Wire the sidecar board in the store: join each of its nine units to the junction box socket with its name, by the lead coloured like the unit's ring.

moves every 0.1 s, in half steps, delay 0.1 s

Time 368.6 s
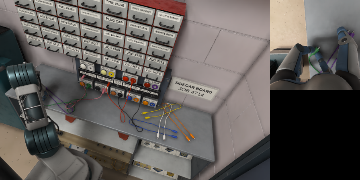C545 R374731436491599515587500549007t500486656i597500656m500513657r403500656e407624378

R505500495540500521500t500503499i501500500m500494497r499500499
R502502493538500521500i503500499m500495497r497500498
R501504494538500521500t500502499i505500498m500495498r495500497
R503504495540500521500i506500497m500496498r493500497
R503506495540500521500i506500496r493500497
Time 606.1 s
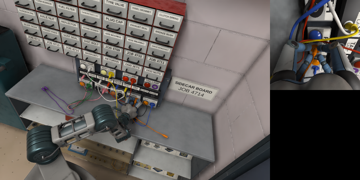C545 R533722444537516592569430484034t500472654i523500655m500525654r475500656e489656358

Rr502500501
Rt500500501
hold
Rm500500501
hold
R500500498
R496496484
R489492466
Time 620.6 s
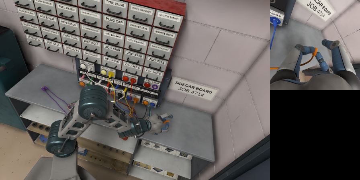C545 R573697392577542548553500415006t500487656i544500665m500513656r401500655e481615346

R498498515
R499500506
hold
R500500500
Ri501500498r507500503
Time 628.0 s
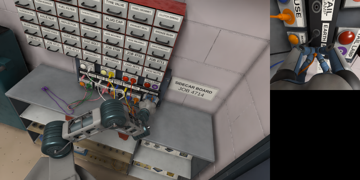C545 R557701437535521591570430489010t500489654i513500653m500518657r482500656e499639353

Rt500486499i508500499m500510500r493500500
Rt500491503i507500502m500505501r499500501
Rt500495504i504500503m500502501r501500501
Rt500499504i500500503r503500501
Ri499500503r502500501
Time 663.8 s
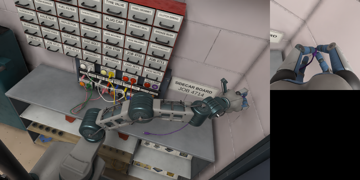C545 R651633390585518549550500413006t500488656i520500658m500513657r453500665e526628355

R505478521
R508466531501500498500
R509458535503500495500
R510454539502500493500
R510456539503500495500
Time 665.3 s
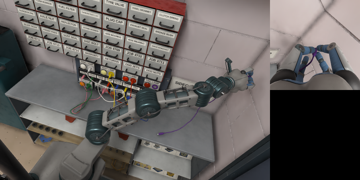C545 R655614406586510550550500414006t500488656i520500658m500513657r453500665e532628361

B494500500
B480500500
B466500501
B459500500
B463500500
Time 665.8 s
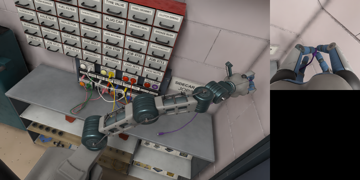C545 R652614396586510550550500414006t500488656i520500658m500513657r453500665e530628354

B476500500
hold
hold
hold
hold
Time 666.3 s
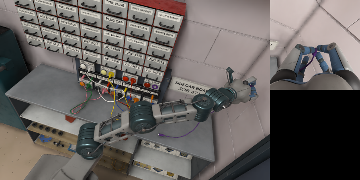C545 R649614389586511550551500414006t500488656i520500658m500513657r453500665e527628343

hold
hold
hold
hold
hold
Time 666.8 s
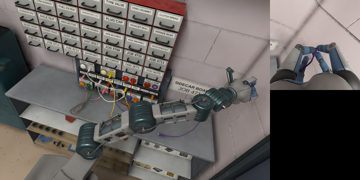C545 R649614389586510550550500414006t500488656i520500658m500513657r453500665e527628343

R495516503
R487536507498498499500
R477560514495496497500
R471582515495494495500
R467600518495492495500
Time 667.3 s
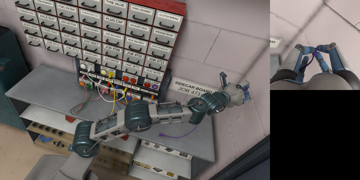C545 R646624391585510552552498415006t500488656i520500658m500513657r453500665e523628345

R464608521495492495500
R460610520495492495500
R455608519493492496500e474524504
R446602515492492494500
R431594513492490492500
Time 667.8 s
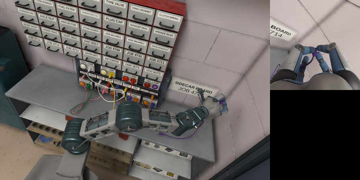C545 R635652396582509557558490419006t500488656i520500658m500513657r453500665e515632346

R413582505489486490500
R401570498487484491500
R391558494487484491500e448502474
R385550491487484491500e445500470
R382546490487484489500e447500468
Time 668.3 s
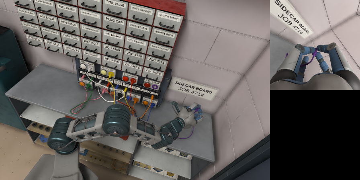C545 R609672396575508566566477428006t500488656i520500658m500513657r453500665e503635342

R383546492487482489500
R381544494487482489500e466490469
R382542498485482489500e479484474
R386536504485480487500e482488476
R385530512485480487500
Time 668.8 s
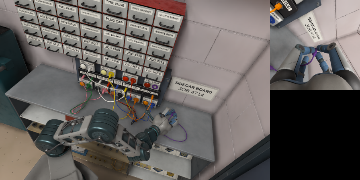C545 R574685394564509576572459444006t500488656i520500658m500513657r453500665e491632333

R387526518485480487500
R386524524485478487500
R389524525485478487500
R389524527485478487500
R391522527485478487500
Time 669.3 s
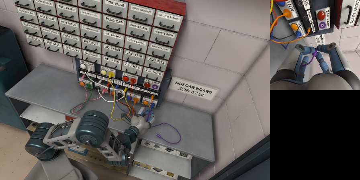C545 R546691398553513584574445461006t500488656i520500658m500513657r453500665e483631329

R395520526486480487500
R411516524489482488500e504492501
R431512519490484492500e502492501
R452510514492488494500e504494501
R469506508495492497500
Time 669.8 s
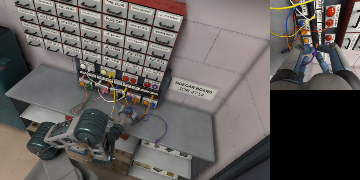C545 R522696404542517589573435479006t500488656i520500658m500513657r453500665e482628329

R487504505498496499500
R495500503
hold
R500500500
hold
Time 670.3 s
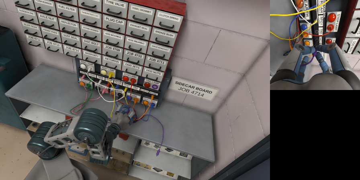C545 R519696405540518590572433481006t500488656i520500658m500513657r453500665e482628329

hold
hold
R501500498
hold
hold
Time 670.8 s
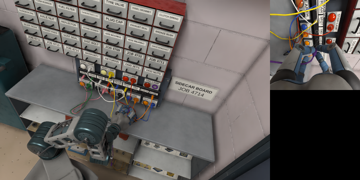C545 R520696404540518590572433481006t500488656i520500658m500513657r453500665e482628329

hold
hold
Rr511500498
Rr520500496
Rr520500496
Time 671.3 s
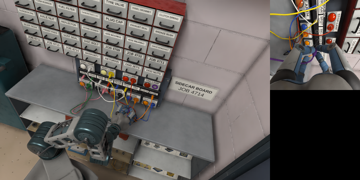C545 R520696404540518590572433481006t500488656i520500658m500513657r457500664e482628329

Rr516500496
Rr511500496
Rr507500496
hold
hold
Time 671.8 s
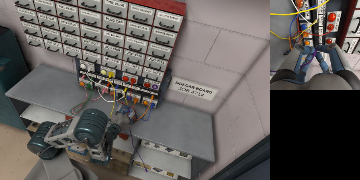C545 R520696404540518590572433481006t500488656i520500658m500513657r479500658e482628329

hold
hold
hold
hold
hold
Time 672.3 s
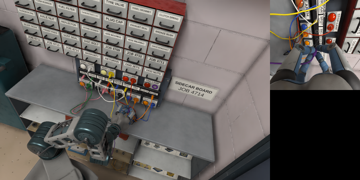C545 R520696404540518590572433481006t500488656i520500658m500513657r480500657e482628329

hold
hold
hold
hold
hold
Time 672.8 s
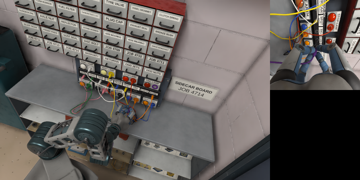C545 R520696404540518590572433481006t500488656i520500658m500513657r480500657e482628329

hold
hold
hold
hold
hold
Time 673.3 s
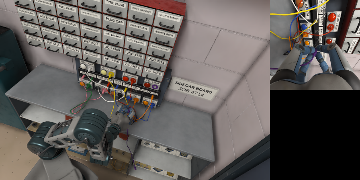C545 R520696404540518590572433481006t500488656i520500658m500513657r480500657e482628329

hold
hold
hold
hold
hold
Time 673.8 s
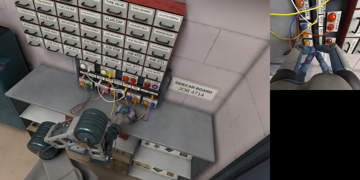C545 R520696404540518590572433481006t500488656i520500658m500513657r480500657e482628329

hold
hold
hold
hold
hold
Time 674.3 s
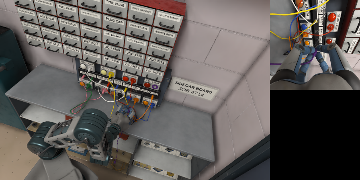C545 R520696404540518590572433481006t500488656i520500658m500513657r480500657e482628329

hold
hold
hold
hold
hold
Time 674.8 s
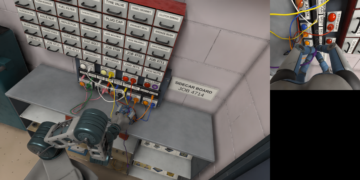C545 R520696404540518590572433481006t500488656i520500658m500513657r480500657e482628329

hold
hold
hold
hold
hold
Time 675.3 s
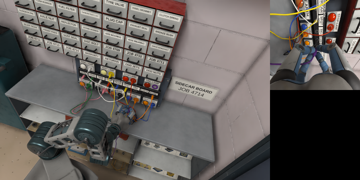C545 R520696404540518590572433481006t500488656i520500658m500513657r480500657e482628329

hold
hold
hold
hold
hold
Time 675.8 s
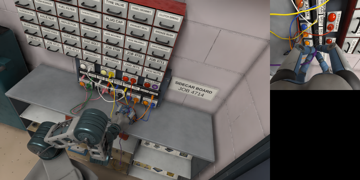C545 R520696404540518590572433481006t500488656i520500658m500513657r480500657e482628329

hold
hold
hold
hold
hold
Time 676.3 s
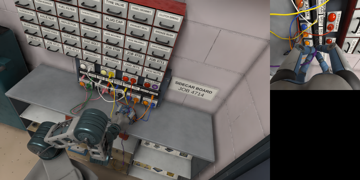C545 R520696404540518590572433481006t500488656i520500658m500513657r480500657e482628329

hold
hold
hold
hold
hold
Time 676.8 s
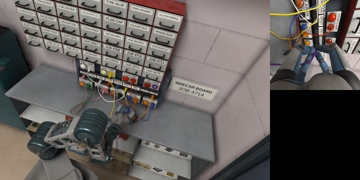C545 R520696404540518590572433481006t500488656i520500658m500513657r480500657e482628329

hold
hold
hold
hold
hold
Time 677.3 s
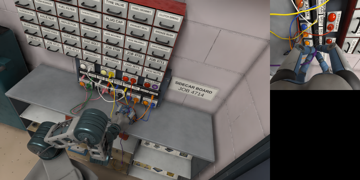C545 R520696404540518590572433481006t500488656i520500658m500513657r480500657e482628329

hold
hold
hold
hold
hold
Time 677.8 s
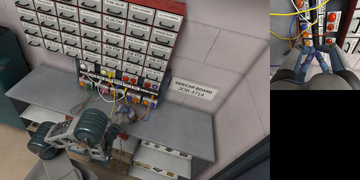C545 R520696404540518590572433481006t500488656i520500658m500513657r480500657e482628329

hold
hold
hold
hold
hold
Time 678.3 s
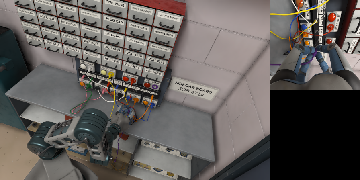C545 R520696404540518590572433481006t500488656i520500658m500513657r480500657e482628329

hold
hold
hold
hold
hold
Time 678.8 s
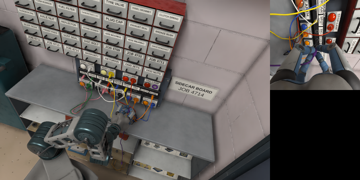C545 R520696404540518590572433481006t500488656i520500658m500513657r480500657e482628329

R506490499502500501500
R511480495503502503500
R519470493505506503500
R524458490507508504500
R534444488510508506500e468470504
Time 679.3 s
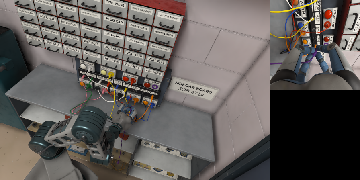C545 R523692403542517589573435477006t500488656i520500658m500513657r480500657e481625329

R541434484510510508500e456464507
R545422483513512509500e455460511
R551416481513514509500e458460514
R553412481515514509500e461464518
R552412479515514509500
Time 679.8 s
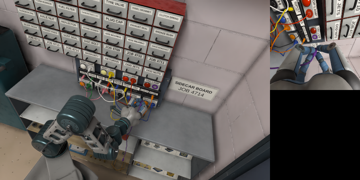C545 R536669398551511585575446462006t500488656i520500658m500513657r480500657e469614333

R553414481515514511500
R555414480515514509500
R555414482515514509500
R555418482515514509500
R556420484515512509500
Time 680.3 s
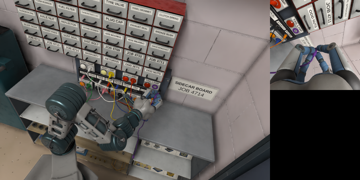C545 R550648394560506580574457448006t500488656i520500658m500513657r480500657e462609338

R556422484513512509500
R556424486512512507500
R557426488512512507500
R559426488512512507500
R559426488512512507500
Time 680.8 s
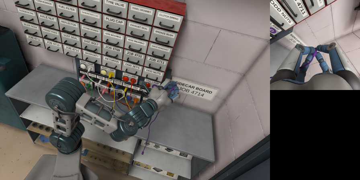C545 R567626390568502573570471435006t500488656i520500658m500513657r480500657e461607343

R557426490512512507500
R559426490512512507500
R559426488512512507500
R559426488512512507500
R561428489512510507500
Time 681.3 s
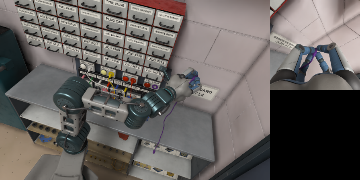C545 R583605387576500565564483425006t500488656i520500658m500513657r480500657e468607343

R561428489512510507500
R559430488510512508500
R553434489510512508500
R548442492510510506500
R541452492507508504500
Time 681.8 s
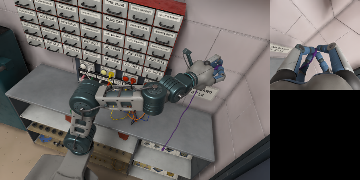C545 R597588384581500558558494419006t500488656i520500658m500513657r479500657e478607343

R530464495507506502500
R521474495
R516480498502502501500
R514484497502502501500
R508490498502502501500
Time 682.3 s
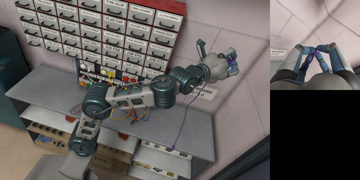C545 R605580383584500555555500416006t500488656i520500658m500513657r479500657e488608341

hold
hold
R500500500
hold
hold
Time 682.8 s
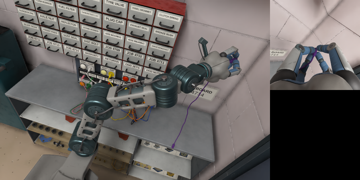C545 R605579383584500555555500416006t500488656i520500658m500513657r479500657e488608341

hold
hold
hold
hold
hold
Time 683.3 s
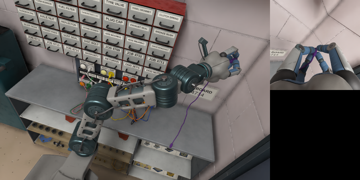C545 R605579383584500555555500416006t500488656i520500658m500513657r479500657e488608341

hold
hold
hold
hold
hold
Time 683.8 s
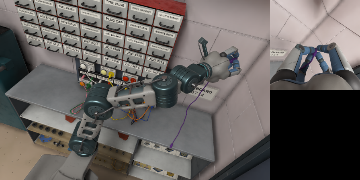C545 R605579383584500555555500416006t500488656i520500658m500513657r479500657e488608341

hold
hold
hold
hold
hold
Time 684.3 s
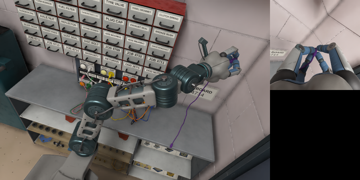C545 R605579383584500555555500416006t500488656i520500658m500513657r479500657e488608341

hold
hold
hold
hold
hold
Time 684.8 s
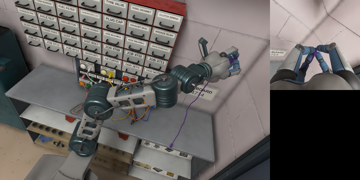C545 R605579383584500555555500416006t500488656i520500658m500513657r479500657e488608341

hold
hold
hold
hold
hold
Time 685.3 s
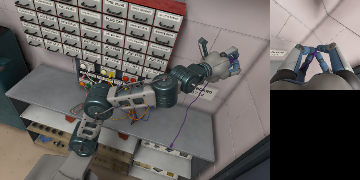C545 R605579383584500555555500416006t500488656i520500658m500513657r479500657e488608341

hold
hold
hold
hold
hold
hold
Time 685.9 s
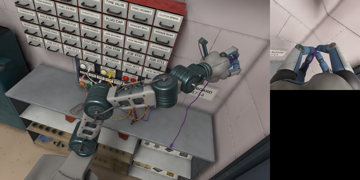C545 R605579383584500555555500416006t500488656i520500658m500513657r479500657e488608341

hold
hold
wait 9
R505490505
R511482510
R517480518
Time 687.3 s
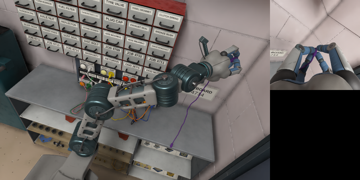C545 R606577384584500555555500416006t500488656i520500658m500513657r479500657e490609341

R522482523
R528488530
R535498535
R536500538
R536500538
